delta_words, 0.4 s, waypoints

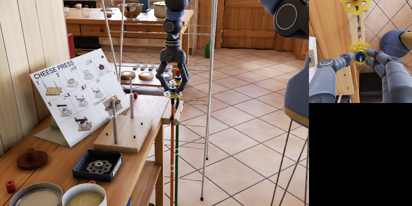R 71 496 1288, 1 100 0, 94 -1 -35, 30, tips 0 -27 177, 15 25 178, -15 26 178. Base. Camera 630, -1 40 91, 100 1 0

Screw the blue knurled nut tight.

R right 1 away 1 ccw 45t500500500i500500500m500499500 B500500500
